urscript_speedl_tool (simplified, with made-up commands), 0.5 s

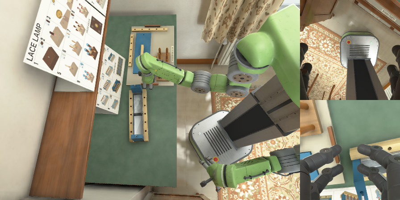R -88 1072 489, 1 100 -1, -16 0 -99, 24, tips 18 -20 145, 18 19 145, -18 20 145, -18 -19 145. L 224 1035 -26, 0 100 0, -46 0 89, 126, tips 18 74 147, 18 -74 147, -18 -74 147, -18 74 147. Base. Camera 1213, -8 94 33, 100 8 0

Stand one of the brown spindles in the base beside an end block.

right: speedl(in_tool([0.055, -0.142, 0.006, 0.01, -0.03, -1.45]), a=5)
right: rq_move(202)
right: set_thumb([0.000, -0.019, 0.008])
right: set_index([0.000, 0.030, 0.010])
right: set_middle([0.000, 0.028, 0.010])
right: set_ring([0.000, -0.029, 0.012])
left: speedl(in_tool([0.000, 0.000, 0.000, 0.00, 0.00, 0.00]), a=5)
left: rq_move(0)
left: set_thumb([0.000, 0.000, 0.000])
left: set_index([0.000, 0.000, 0.000])
left: set_middle([0.000, 0.000, 0.000])
left: set_ring([0.000, 0.000, 0.000])
set_base([0.000, 0.000, 0.000])
